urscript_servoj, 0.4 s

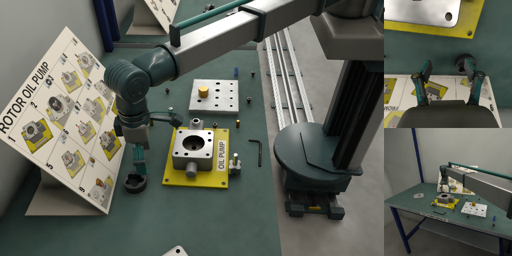R joints -48 91 257 257 0 -91 40, 697 729 904, -1 0 -100, -15 99 0, 72. Torso joints 627. Base. Camera 504 1241 1477, 10 -74 -67, -99 -10 -3
servoj([-0.8433, 1.5861, 0.257, 0.257, 0.0066, -1.5869, 0.6955])
rq_move(64)
set_torso([0.627])
set_base([0.000, 0.000, 0.0000])

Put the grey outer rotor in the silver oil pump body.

servoj([-0.8454, 1.5842, 0.258, 0.258, 0.0047, -1.5870, 0.6975])
set_base([0.000, 0.009, 0.0000])
